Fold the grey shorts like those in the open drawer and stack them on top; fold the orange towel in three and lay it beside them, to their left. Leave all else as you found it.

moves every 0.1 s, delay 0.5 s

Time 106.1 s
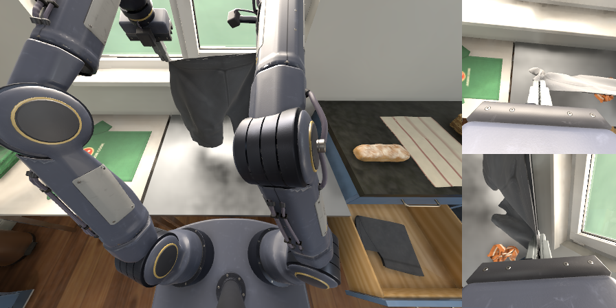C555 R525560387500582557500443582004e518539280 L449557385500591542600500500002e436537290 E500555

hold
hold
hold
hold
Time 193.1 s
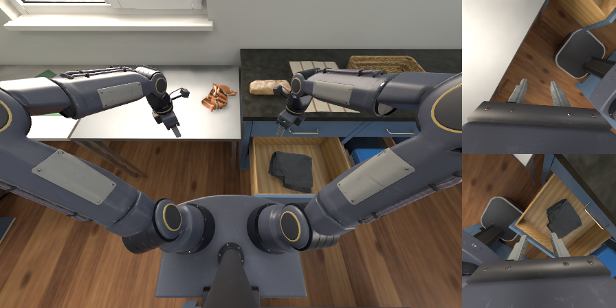C562 R557631347500600500571500571049e579533283 L445631347500600500550500413048e417537283 E500562

B501512500
B502505500
B506504499
B515508499
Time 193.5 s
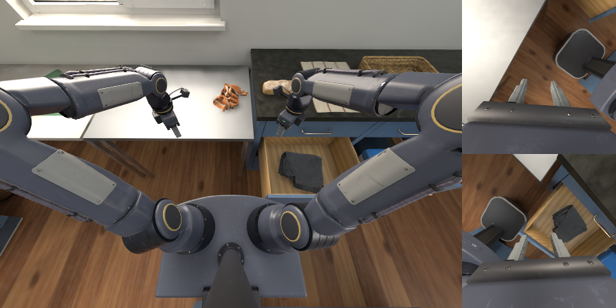C562 R557631347500600500571500571049e580533283 L445631347501600500550500413048e418537283 E500562

B525514500
B534519500
L498501501500500500500 B541523499
B548527499
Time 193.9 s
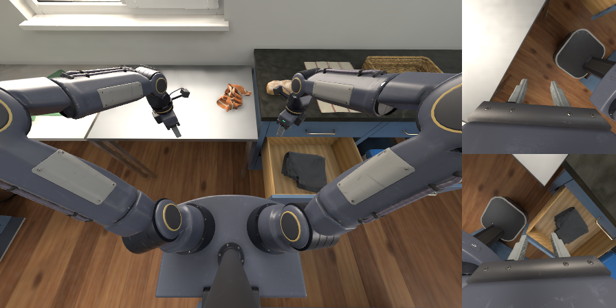C562 R557631347500600500571500571049e579533283 L445631348501600500550500413048e418537283 E500562

B553530500
B557533500
B558533499
B558533499
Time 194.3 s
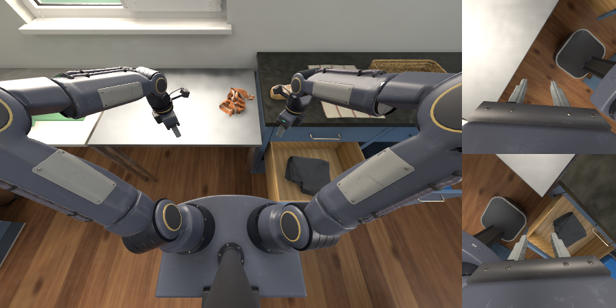C562 R557631348500600500571500571049e580533281 L445631348500600500550500413048e418537281 E500562

B558532499
B555531500
B549528500
B544525499
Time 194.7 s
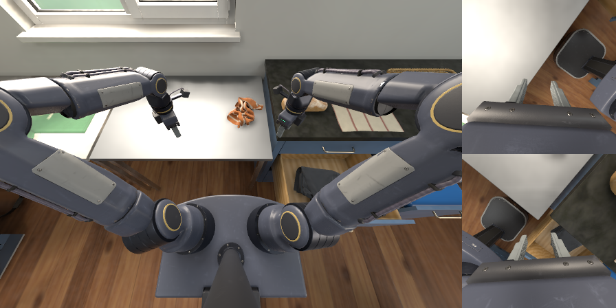C562 R557631348500600500571500571049e579533283 L445631348500600500550500413048e417537283 E500562

B536520499
B527515500
B518511500
B509505500
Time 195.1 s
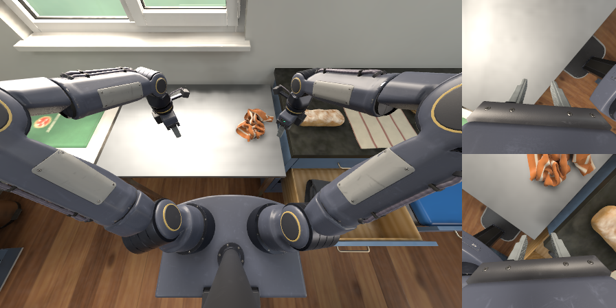C562 R557631347500600500571500571049e581533279 L445631347500600500550500413048e419537279 E500562

hold
hold
hold
hold
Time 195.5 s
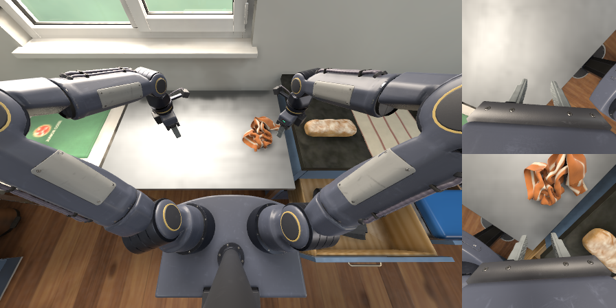C562 R557631347500600500571500571049e580533281 L445631347500600500550500413048e418537280 E500562

hold
hold
hold
R496507500500505500500 L500498499500493500500
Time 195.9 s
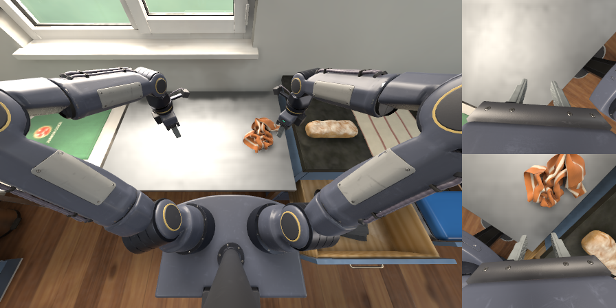C562 R557631347500600500571500571049e579533283 L445631347500600500550500413048e417537282 E500562

R491515501500510500500 L499496499500487500500
R489518501500511500500 L498495499500485500500
R489518501500511500500 L498495498500484500500
R489518501500512500500 L499495498500484500500
R490518501501512500500 L499496498500485500500
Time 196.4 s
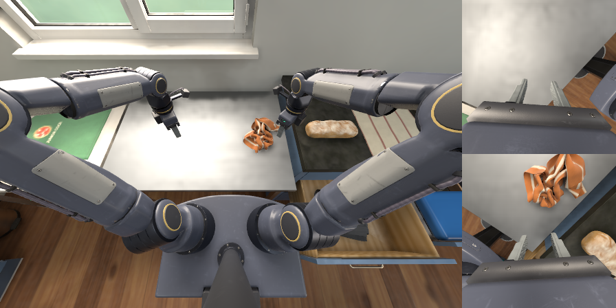C562 R557631347500600500571500571049e579533283 L445631347500600500550500413048e417537283 E500562

R490518500501511500500 L499496498500484500500
R490518500500511500500 L499495498500484500500
R490518501500511500500 L499495499500485500500
R489518502500512500497 L498496499500485500500
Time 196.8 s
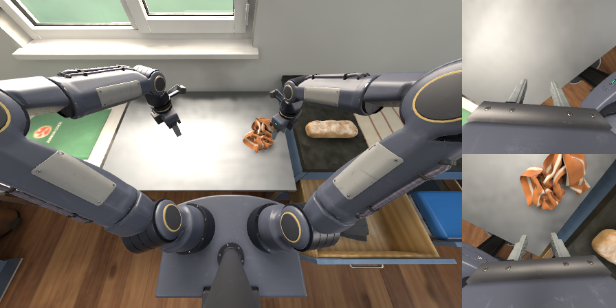C562 R553638348500600499581500559049e577535289 L444629347500600500567500426048e418537281 E500562

R489518501500512500497 L498496498500484500500
R489518501501511500500 L499495498500484500500
R490517501501511500500 L499495499500485500500
R490517501500511500500 L499495499500485500500
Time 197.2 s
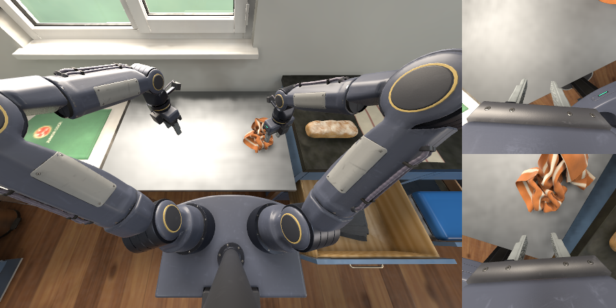C562 R548646349500600500590500544049e573537295 L444628347500600500583500444048e419536280 E500562

R490518501500511500500 L499496498500485500500
R489518501501512501500 L499495498500484500500
R490518501501512500500 L499495498500484500500
R491516501500510500500 L499496499500485500500
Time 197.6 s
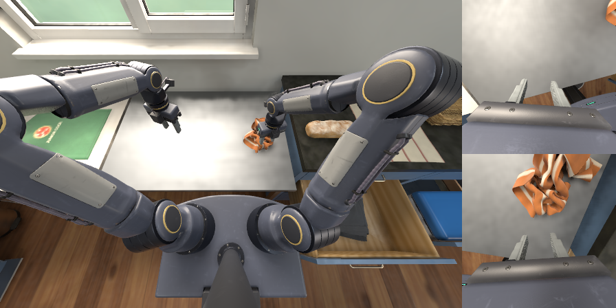C562 R544654350500600500596500528046e568539301 L443626347500600500593500464048e420535279 E500562

R494511500500506500500 L499497499500491500500
hold
hold
hold
